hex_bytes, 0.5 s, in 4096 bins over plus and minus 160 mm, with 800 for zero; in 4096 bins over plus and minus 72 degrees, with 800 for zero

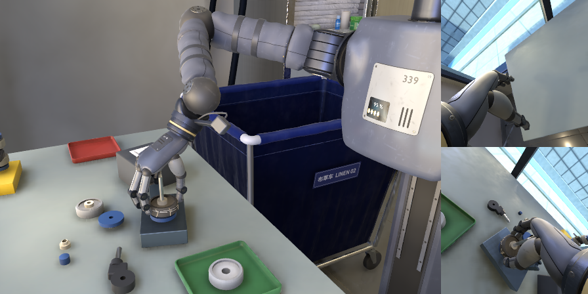R -118 393 655, 0 100 0, -85 0 -53, 55, tips 15 9 125, 24 79 125, 6 79 126, -10 40 66, -22 39 60. L 219 236 212, 0 100 0, 85 0 52, 96, tips 15 12 123, 21 -106 124, 4 -106 125, -13 -107 122, -28 -104 102. Base. Camera 465, 0 39 92, 100 1 0

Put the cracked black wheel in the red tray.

7FC7FD7E78008008009B680C8B77E67F67D07F58007D27E58018017CF80E8057CC800800800800800800000800800800800800800800800800800800800800800800800800800
